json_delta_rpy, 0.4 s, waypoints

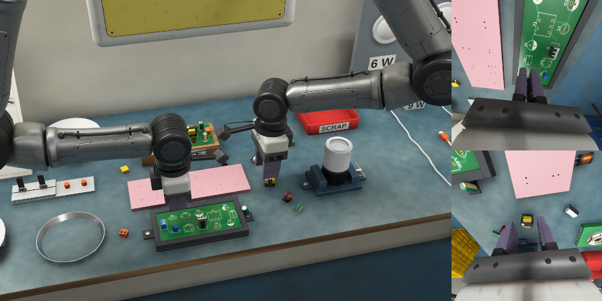R 81 -176 877, -4 4 -100, 100 3 -4, 38. L 11 39 883, 3 -3 -100, -100 4 -4, 6. Base. Camera -817 129 1703, 75 -17 -64, -23 -97 0

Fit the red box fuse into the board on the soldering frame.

{"right": {"position": {"x": -0.4, "y": -0.8, "z": -0.8}, "rotation": {"roll": -2.2, "pitch": -2.3, "yaw": -15.0}}, "left": {"position": {"x": -0.7, "y": -0.1, "z": -16.6}, "rotation": {"roll": 1.5, "pitch": 1.7, "yaw": 2.0}, "grip": 0.00}}
